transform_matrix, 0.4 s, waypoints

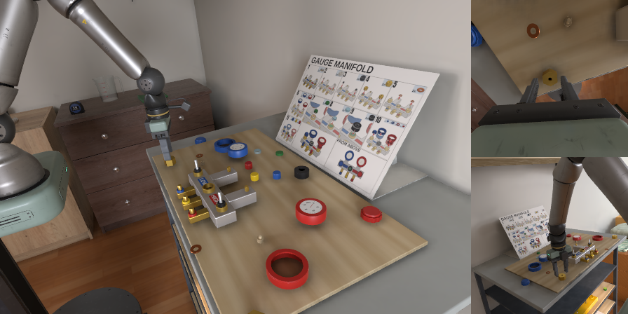R 451 -12 49, 0 0 -100, -30 -96 0, 45. Camera 349 -864 439, 32 83 -46, 91 -41 -11
matrix: 0.955 -0.296 -0.001 0.451 -0.296 -0.955 0.004 -0.012 -0.002 -0.003 -1.000 0.049; gripper: 0.045

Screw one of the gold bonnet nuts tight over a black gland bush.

matrix: 0.955 -0.296 -0.001 0.450 -0.296 -0.955 0.003 -0.014 -0.002 -0.003 -1.000 0.027
